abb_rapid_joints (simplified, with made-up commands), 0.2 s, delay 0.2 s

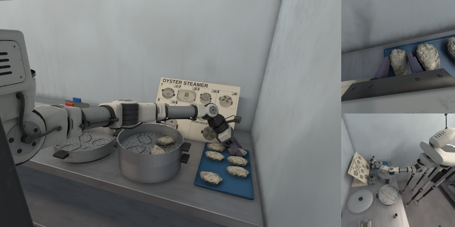R joints 2 77 84 50 73 51 49, 842 -468 28, 3 -70 -72, -100 -3 -2, 48. Torso joints 623. Base. Camera 21 -374 483, 89 25 -37, 29 -95 6
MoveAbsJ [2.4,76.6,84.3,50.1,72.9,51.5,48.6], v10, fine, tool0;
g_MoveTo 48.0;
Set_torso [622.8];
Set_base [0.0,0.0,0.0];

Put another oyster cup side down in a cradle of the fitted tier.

MoveAbsJ [-3.7,81.2,87.6,62.0,77.0,48.4,34.1], v300, fine, tool0;
g_MoveTo 38.0;
Set_base [-0.1,0.0,0.0];
